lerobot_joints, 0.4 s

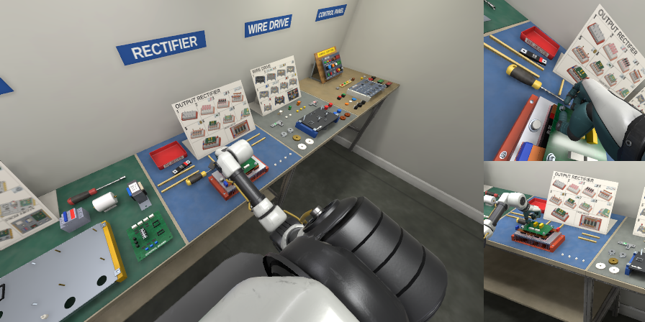R joints 9 15 103 10 -70 8, 506 -312 85, 9 0 -100, 99 -8 9, 7, tips 17 31 106, 18 63 108, 7 44 72, -10 40 63, -22 39 58. Torso joints 447. Base. Head -39 48. Camera 51 -54 698, 52 -42 -75, -63 -77 0
{"j1.pos": 9.2, "j2.pos": 14.5, "j3.pos": 103.3, "j4.pos": 9.7, "j5.pos": -70.5, "j6.pos": 8.2, "grip.pos": 7, "thumb_x.pos": 17.4, "thumb_y.pos": 30.9, "thumb_z.pos": 106.0, "index_x.pos": 17.8, "index_y.pos": 62.6, "index_z.pos": 108.0, "middle_x.pos": 6.7, "middle_y.pos": 43.6, "middle_z.pos": 71.7, "ring_x.pos": -10.2, "ring_y.pos": 40.2, "ring_z.pos": 63.1, "little_x.pos": -21.6, "little_y.pos": 39.1, "little_z.pos": 57.5, "t1.pos": 447.3, "forward.pos": 0.0, "left.pos": 0.0, "turn_left.pos": 0.0, "pan.pos": -39.3, "tilt.pos": 48.0}

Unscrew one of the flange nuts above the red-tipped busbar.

{"j1.pos": 15.4, "j2.pos": -1.4, "j3.pos": 91.2, "j4.pos": -33.9, "j5.pos": -79.3, "j6.pos": 50.0, "grip.pos": 8, "thumb_x.pos": 17.4, "thumb_y.pos": 30.4, "thumb_z.pos": 106.2, "index_x.pos": 17.9, "index_y.pos": 62.6, "index_z.pos": 108.0, "middle_x.pos": 6.3, "middle_y.pos": 43.5, "middle_z.pos": 74.2, "ring_x.pos": -10.2, "ring_y.pos": 40.3, "ring_z.pos": 65.1, "little_x.pos": -21.4, "little_y.pos": 39.1, "little_z.pos": 59.6, "t1.pos": 447.4, "forward.pos": 0.1, "left.pos": 0.0, "turn_left.pos": 0.0, "pan.pos": -39.2, "tilt.pos": 48.0}
